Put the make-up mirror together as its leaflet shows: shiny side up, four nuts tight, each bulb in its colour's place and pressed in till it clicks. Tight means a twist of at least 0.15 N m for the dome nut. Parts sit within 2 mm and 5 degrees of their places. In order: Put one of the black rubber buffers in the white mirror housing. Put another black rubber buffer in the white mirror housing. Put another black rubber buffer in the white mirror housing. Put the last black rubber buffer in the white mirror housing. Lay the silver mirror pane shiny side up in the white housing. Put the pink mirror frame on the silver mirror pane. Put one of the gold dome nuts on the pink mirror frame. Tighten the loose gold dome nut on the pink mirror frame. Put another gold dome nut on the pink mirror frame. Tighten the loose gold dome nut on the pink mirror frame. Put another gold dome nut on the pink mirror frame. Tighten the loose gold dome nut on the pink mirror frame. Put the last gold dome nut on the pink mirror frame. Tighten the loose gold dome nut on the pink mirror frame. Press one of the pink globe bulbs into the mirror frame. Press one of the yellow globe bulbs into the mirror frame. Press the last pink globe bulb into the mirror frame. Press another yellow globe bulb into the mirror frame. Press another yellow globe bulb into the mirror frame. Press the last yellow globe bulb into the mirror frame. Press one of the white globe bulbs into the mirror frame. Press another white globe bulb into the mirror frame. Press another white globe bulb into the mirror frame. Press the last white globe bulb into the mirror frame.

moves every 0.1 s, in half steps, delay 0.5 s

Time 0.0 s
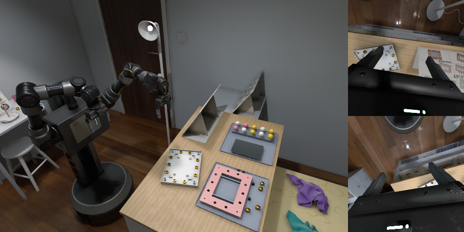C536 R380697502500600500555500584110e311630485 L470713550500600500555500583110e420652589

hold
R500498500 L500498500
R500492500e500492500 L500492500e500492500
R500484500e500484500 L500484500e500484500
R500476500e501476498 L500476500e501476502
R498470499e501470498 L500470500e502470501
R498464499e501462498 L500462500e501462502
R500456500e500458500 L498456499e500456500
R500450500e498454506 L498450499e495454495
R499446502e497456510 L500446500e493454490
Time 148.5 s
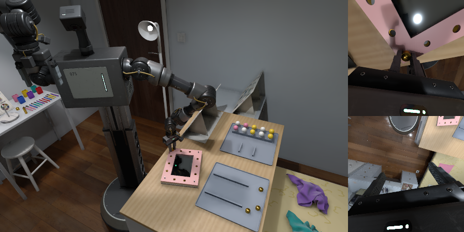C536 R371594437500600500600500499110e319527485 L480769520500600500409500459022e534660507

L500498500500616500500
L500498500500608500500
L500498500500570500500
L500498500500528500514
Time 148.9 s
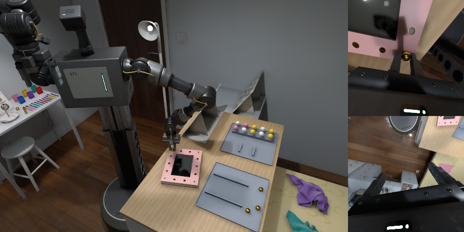C536 R371594437500600500600500499110e319527485 L480769520500600500405500530022e533660506

L500498500500506500511
hold
hold
hold
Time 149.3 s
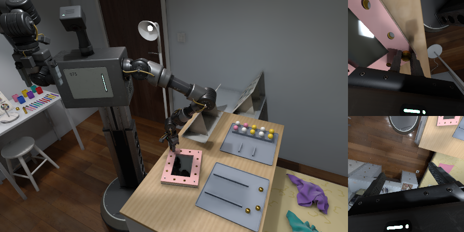C536 R371594437500600500600500499110e319527485 L480769520500600500453500589022e533661503

hold
L498500499500456500500
L498500499500412500500
L500498500500392500500e500498508
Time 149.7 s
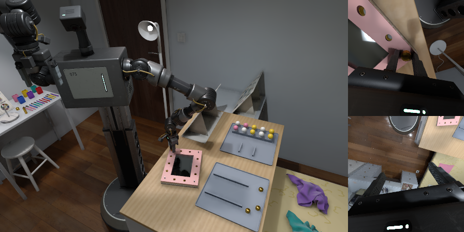C536 R371594437500600500600500499110e319527485 L480769520500600500459500591033e533660503

L499498502500390500500
L500500500500390500500
L500500500500392500500
L500500500500392500500
L500500500500392500500
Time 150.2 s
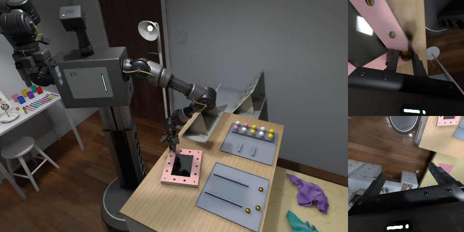C536 R371594437500600500600500499110e319527485 L480769520500600500426500568033e533660504

L500500500501392498500e501502504
L500500500501392498500
L498500499500394500500
L500498500500392500500
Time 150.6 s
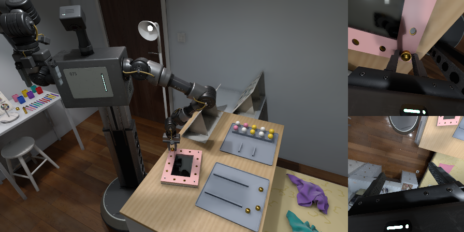C536 R371594437500600500600500499110e319527484 L480769520500600500400500505033e534660506

L500500500500392500500
L500500500500392500500e501498504
L500500500500392500500
L500500500500392500500
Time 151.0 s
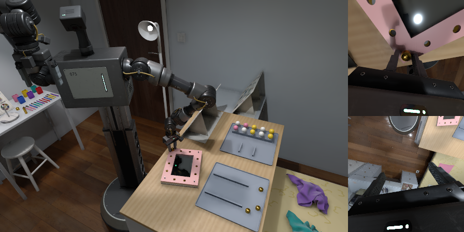C536 R371594437500600500600500499110e319527485 L480769520500600500426500433033e534660508

L500500500500390500500
L500498500500392500500
L500498500500392500500
L500500500500392500500e501500504
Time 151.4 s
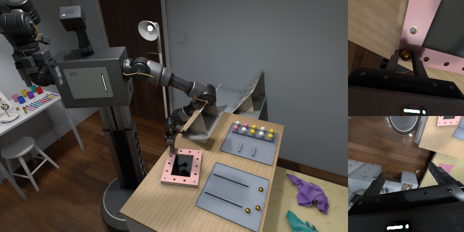C536 R371594437500600500600500499110e319527485 L480769520500600500494500400033e534659510

L498500499500392500500
L498500499500392500500
L499500502500390500500
L500500500500398500500
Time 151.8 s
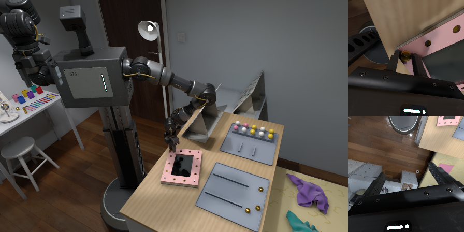C536 R371594437500600500600500499110e319527485 L480769520500600500574500432033e534659513

L500500500500436500500
L500500500500476500500
hold
hold
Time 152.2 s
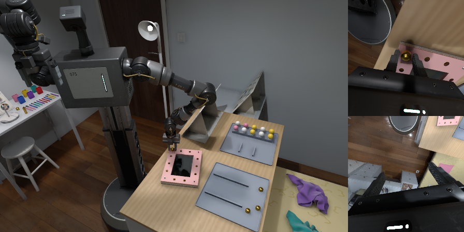C536 R371594437500600500600500499110e319527485 L480769520500600500600500504033e534659515

L498500499500500500479
hold
L500498500
hold
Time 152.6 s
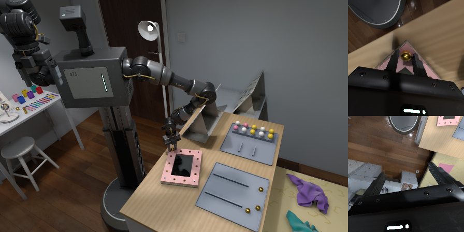C536 R371594437500600500600500499110e319527485 L480769520500600500591500542033e535659516

hold
hold
hold
hold
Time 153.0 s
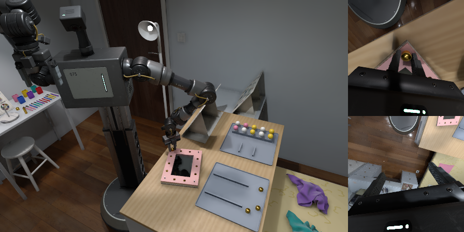C536 R371594437500600500600500499110e319527485 L480769520500600500591500542023e535659516

hold
hold
L500496500
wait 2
L500496500500544500500e501498490
L500496500500588500500
L500496500500608500500
L500496500500608500500
L500496500500610500500
L500496500500610500500
L500496500500608500500e500498485
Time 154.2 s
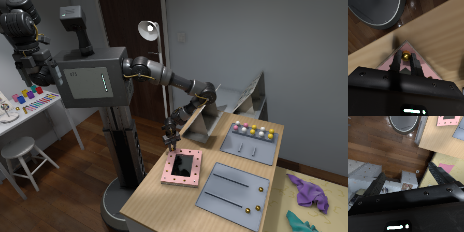C536 R371594437500600500600500499110e319527485 L480769520500600500597500522022e534659514

L500496500500608500500
L498496499500610500500
L498496499500610500500
L498496499500610500500
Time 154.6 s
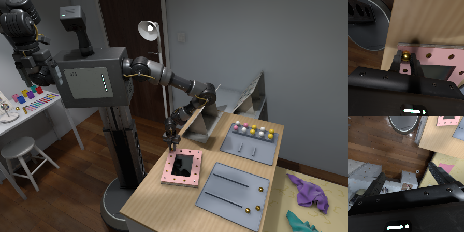C536 R371594437500600500600500499110e319527485 L480769520500600500589500455022e534659514

L498496499500610500500
L498496499500610500500e500500485
L498496499500608500500
L498496499500610500500
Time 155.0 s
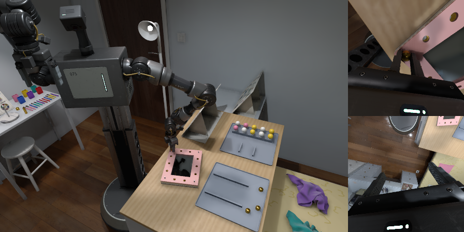C536 R371594437500600500600500499110e319527485 L480769520500600500522500402022e534659511

L500496500500608500500
L500496500500610500500
L500496500500610500500
L500496500500608500500e498500485
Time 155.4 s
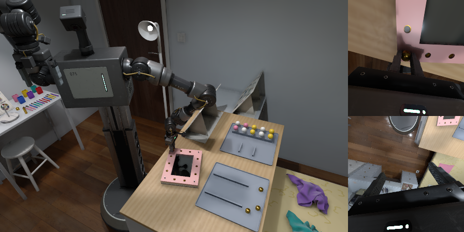C536 R371594437500600500600500499110e319527485 L480769520500600500446500416022e534660509

L500496500500610500500
L500496500500610500500
L500496500500602500500
L500496500500568500500
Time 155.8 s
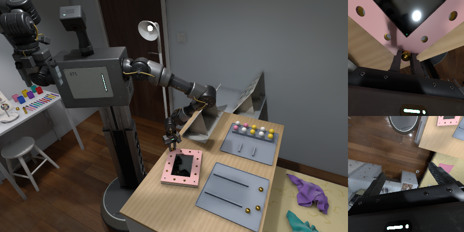C536 R371594437500600500600500499110e319527485 L480769520500600500402500479022e534660507

hold
hold
hold
L500498500500500500515
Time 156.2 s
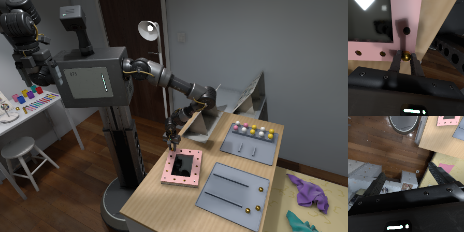C536 R371594437500600500600500499110e319527485 L480769520500600500416500554024e533660505

L500498500500500500509
hold
hold
hold
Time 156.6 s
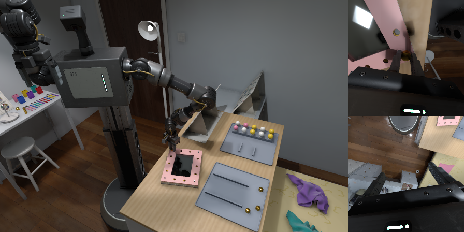C536 R371594437500600500600500499110e319527485 L480769520500600500428500570024e533660505

hold
L498496499
L498474499
L505452497501498498500
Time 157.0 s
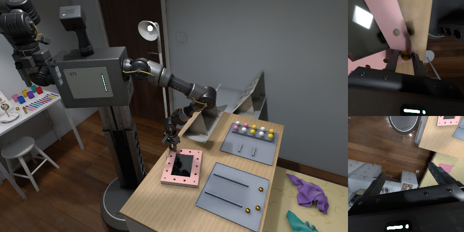C536 R371594437500600500600500499110e319527485 L480769520500600500428500570033e533660505

L532444482498486493503
L558446463495472488500
L584462447494460484500
L596480440492454483500
L599488437490452483500
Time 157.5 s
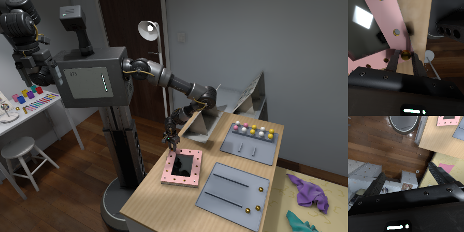C536 R371594437500600500600500499110e319527485 L480765520500600500428500570033e535656505

L599488437488454482500
L601486437487454482500
L599486439487454482500
L599486439484454483500
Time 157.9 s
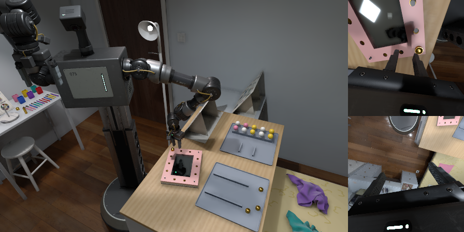C536 R371594437500600500600500499110e319527485 L494756511509600498415509552036e541642506

L599486437482454482500
L601486437480454482500
L600486435478454483500
L599486437475456485500
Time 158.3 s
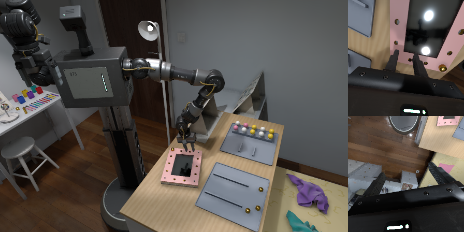C536 R371594437500600500600500499110e319527485 L515753498523597494405524520036e543633507

L599486437475456485500
L599486439473458484500
L599486437473460484500
L599484437471460485500
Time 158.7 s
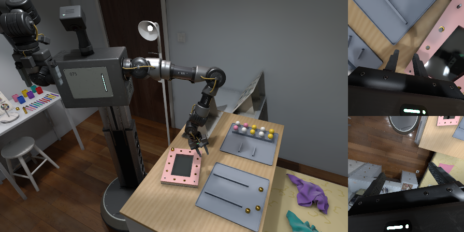C536 R371594437500600500600500499110e319527485 L533751487535593492407534489036e543630507

L597484436469460485500e495512474
L597484436467462484500
L595484436466464486500
L596486440466464486500
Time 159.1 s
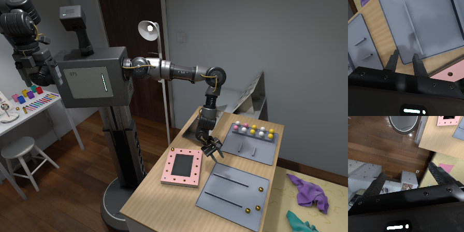C536 R371594437500600500600500499110e319527485 L554748473548587489420538454036e543630505

L597484438465466486500
L595484438462468487500
L589486442464470488500
L571490454472478490500
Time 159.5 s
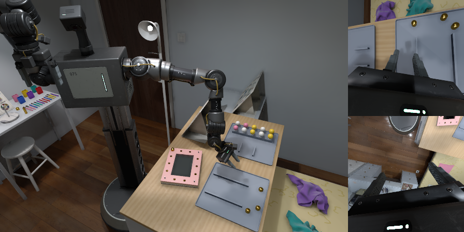C536 R371594437500600500600500499110e319527485 L577744458562578486444530423036e542634499

L549492466479484492500
L526494482489492495500
hold
hold
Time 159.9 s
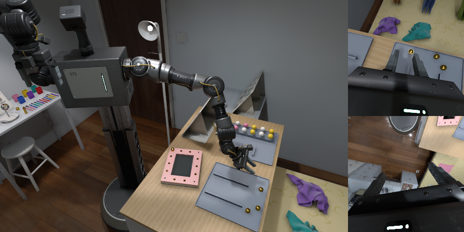C536 R371594437500600500600500499110e318527485 L598741445572568484468511406036e538642492

hold
hold
hold
L498502499
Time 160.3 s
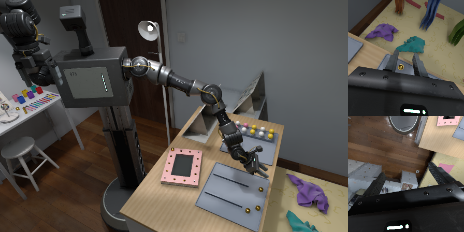C536 R371594436500600500600500499110e319527485 L607740439576562483478500402036e536646488

L498502499
hold
hold
R500504500 L500504500
R500516500e500518500 L500516500e501514498
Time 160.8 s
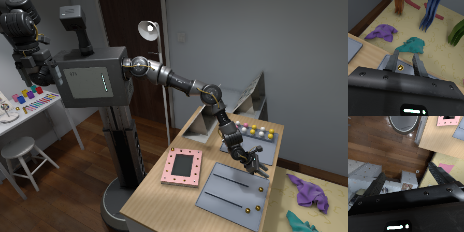C536 R371594437500600500600500499110e319527485 L607740439577562483478500402036e536646488

R498534499e501536502 L498534499e501532498
R498548499e500546500 L498548499e501546498
R500552500e497546495 L500554500e497552497
R500552500e496546493 L500552500e497552497
R499548502e499544498 L500546500e498546499
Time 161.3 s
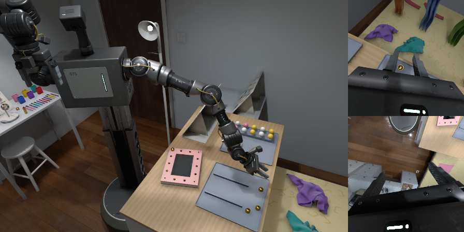C536 R371595437500600500600500499110e318528484 L607741439576562483478500402036e536648488

R498538501e501542502 L500534500498500499500e503536503
R498522501e505534510 L500522500e507524506
hold
hold
